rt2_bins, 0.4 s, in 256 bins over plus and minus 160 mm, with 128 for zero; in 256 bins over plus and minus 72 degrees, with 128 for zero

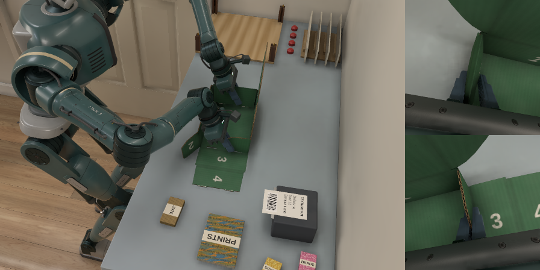R 536 -139 21, 46 -4 -88, -10 -99 0, 2. L 551 83 31, 46 -4 -89, -8 -100 0, 23. Base. Camera 542 -1020 995, -7 69 -72, 99 11 0

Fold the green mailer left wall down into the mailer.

0 128 128 128 128 128 128 255 128 131 128 128 128 128 255 128 128 128
